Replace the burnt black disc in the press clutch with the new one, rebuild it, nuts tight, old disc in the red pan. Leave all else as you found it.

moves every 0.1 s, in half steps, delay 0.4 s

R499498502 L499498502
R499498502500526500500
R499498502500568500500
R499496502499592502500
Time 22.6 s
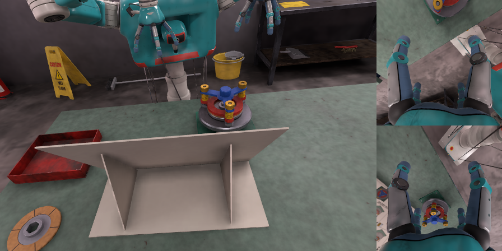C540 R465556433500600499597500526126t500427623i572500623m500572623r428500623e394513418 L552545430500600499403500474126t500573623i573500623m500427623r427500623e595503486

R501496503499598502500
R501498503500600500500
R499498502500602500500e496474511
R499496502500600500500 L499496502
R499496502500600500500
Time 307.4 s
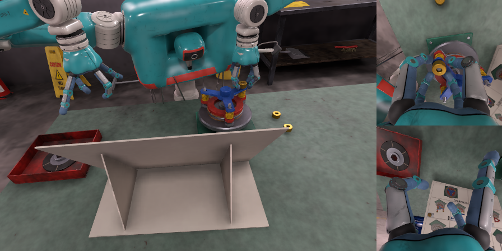C540 R432562365500600499588499452053t500467613i592500612m500533614r404500608e364522387 L538582402500600500571500430037t500525623i525500623m500475623r475500623e600505429

hold
hold
hold
L500498500500508500500t500495500i495500500m500504500r505500500
L500498500500512500500
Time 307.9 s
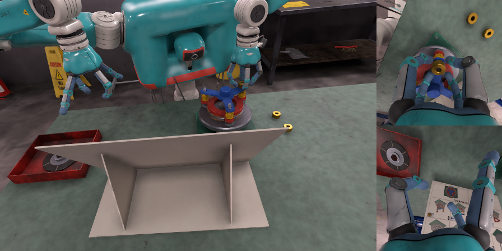C540 R432562365500600499588499452053t500467613i592500612m500533614r404500608e364523387 L538582402500600500600500497037t500525623i525500623m500475623r475500623e598501430

L499498502500512500500t500495500i495500500m500504500r505500500
L499498502500508500500t500495500i495500500m500505500r505500500
L499496502500506500500t500495500i495500500r505500500
L499496502498506499500t500495500i495500500m500500501r505500500
Lt500494497i490500496m500510496r510500496
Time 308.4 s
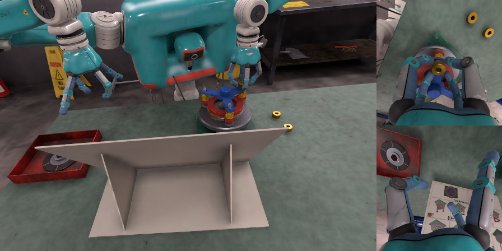C540 R432562365500600499588499452053t500467613i592500612m500533614r404500608e364523387 L538582402500600500600500493031t500521623i522500623m500477623r478500623e598501430

L499498502500510500500t500482489i473500483m500528483r527500483
L499498502502532501500t500472478i461500466m500540466r540500465
L499498502500558500500t500470475i459500461m500542462r541500460
L499496502500584500500t500471477i460500463m500541463r541500462
L499494502500602500500m500541464r540500463e507514497
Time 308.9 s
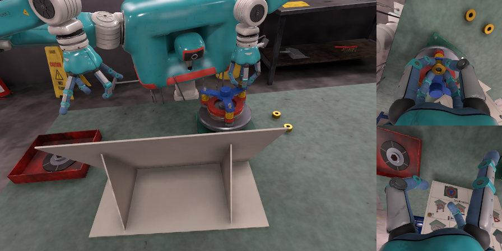C540 R432562365500600499588499452053t500467613i592500612m500533614r404500608e364523387 L537581402500600499599500488025t500517624i519500624m500479624r481500624e598501430

L499494502500610500500t500472478
L498494503500612500500
L500496504500612500500
L500494504500612500500e508516498
L500494504500612500500
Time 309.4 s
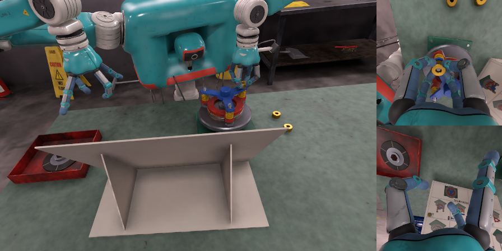C540 R432562365500600499588499452053t500467613i592500612m500533614r404500608e364523387 L538582402500600500574500433020t500515622i517500622m500481622r483500622e599505429

L501496503500612500500e505512499
L502494504502612501500
L502494504500612500500
L502496504500612500500
L502494504500610500500e507514500
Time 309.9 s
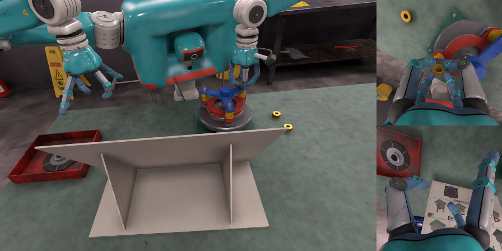C540 R432562365500600499588499452053t500467613i592500612m500533614r404500608e364522387 L537582402500600500478500403020t500515622i517500622m500482622r483500622e602510428

L503494502500610500500
L503494502500612500500
L503494502500612500500e504512500
L503494502500612500500
L503494499500612500500
